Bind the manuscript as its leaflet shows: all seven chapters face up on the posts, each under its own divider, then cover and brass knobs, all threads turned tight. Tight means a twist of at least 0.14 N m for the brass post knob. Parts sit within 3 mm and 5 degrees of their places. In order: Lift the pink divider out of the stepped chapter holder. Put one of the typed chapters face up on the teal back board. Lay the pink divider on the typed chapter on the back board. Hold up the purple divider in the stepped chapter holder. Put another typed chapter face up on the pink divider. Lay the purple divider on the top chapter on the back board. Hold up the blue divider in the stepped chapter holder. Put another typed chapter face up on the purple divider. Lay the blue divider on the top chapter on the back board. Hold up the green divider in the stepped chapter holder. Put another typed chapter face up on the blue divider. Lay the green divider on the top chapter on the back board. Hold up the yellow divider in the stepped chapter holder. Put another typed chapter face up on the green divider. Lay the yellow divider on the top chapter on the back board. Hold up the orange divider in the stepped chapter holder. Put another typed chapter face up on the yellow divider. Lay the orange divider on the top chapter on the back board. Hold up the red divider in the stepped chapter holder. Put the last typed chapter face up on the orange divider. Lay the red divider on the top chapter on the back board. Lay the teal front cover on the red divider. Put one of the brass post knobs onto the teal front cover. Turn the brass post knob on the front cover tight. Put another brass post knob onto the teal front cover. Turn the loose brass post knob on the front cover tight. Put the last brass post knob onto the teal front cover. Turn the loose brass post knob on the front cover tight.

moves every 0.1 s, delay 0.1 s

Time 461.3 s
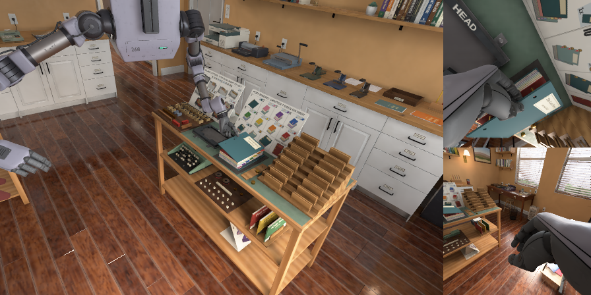C535 R369638410533585541590485459014t515532625i522562625m505561626r489540566l473537560e314588475 L541694567567521429515402485000t514460624i521447625m505447625r488457556l472460550e469612644

L500507500505500505500
L499506501505500505500
L499504501504500505500
L499504501504500504500t505474488i499514494m500513493
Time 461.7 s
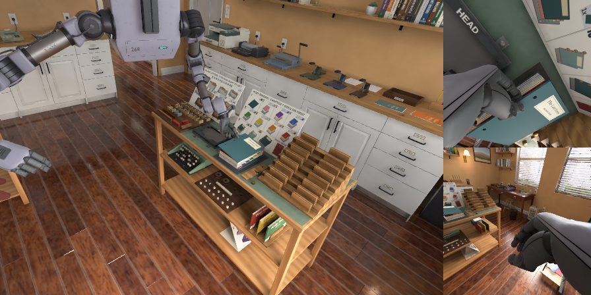C535 R369638410533585541590485459014t515532625i522562625m505561626r489540566l473537560e314588475 L541697567566529431521404479000t514459624i521447625m505447625r488457556l472460550e469613642

L499502501503500502500t502491497i500505498m500505498
L499501500t500501500i500500499m500500499
Li500500499
L500500500t500501500i500500499m500500499
